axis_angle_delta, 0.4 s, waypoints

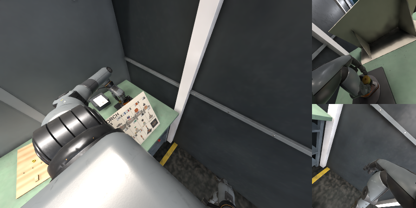R 293 -197 834, 1 1 -100, 100 0 1, 96, tips 17 -13 122, 29 106 123, 6 107 125, -18 107 121. L 339 616 903, 2 -2 -100, -31 95 -3, 15, tips 17 -24 123, 25 -68 125, 6 -44 71, -13 -41 64. Base. Head 40 52. Camera 108 49 1545, 48 40 -78, 64 -77 0

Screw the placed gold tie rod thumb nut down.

right position: 0.0 0.0 0.0; thumb: 0.0 0.0 0.0; index: 0.0 0.0 0.0; middle: 0.0 0.0 0.0; ring: 0.0 0.0 0.0
left position: 0.2 0.0 0.0; gripper: 1.5; thumb: 0.0 0.0 0.0; index: 0.0 0.0 0.0; middle: 0.0 0.0 0.4; ring: 0.0 0.0 0.3
base: 0.0 0.0 0.0
